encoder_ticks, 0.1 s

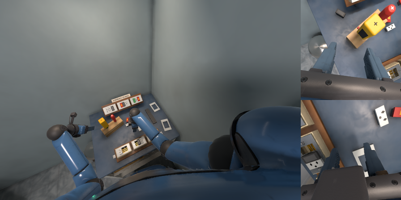R joints -25 16 79 8 -91 -64, 490 12 106, 0 15 -99, 100 -1 0, 52. L joints 24 5 116 21 -100 141, 512 317 259, 46 -19 -87, -39 -92 0, 58. Torso joints 831. Base. Camera 104 -21 932, 60 -18 -78, -28 -96 0
1760,2226,2950,2138,1010,1321,52,2317,2107,3373,2292,915,3656,58,831,0,0,2048

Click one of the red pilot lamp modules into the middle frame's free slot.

1781,2306,2849,2173,1053,1347,52,2317,2108,3373,2292,915,3656,58,831,0,0,2048
